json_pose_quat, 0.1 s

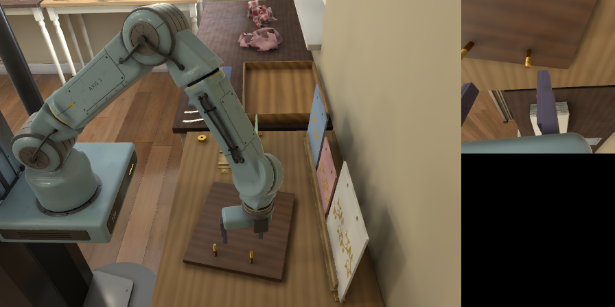R 558 -123 114, 1 0 -100, 99 17 1, 72. Base. Camera 544 -650 819, -6 75 -65, 100 4 -4
{"arm": {"position": [0.558, -0.123, 0.114], "rotation": [0.004, 0.645, 0.764, 0.003], "gripper": 0.072}, "base": [0.000, 0.000, 0.000]}

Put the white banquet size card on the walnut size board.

{"arm": {"position": [0.593, -0.124, 0.150], "rotation": [0.004, 0.655, 0.756, 0.007], "gripper": 0.032}}
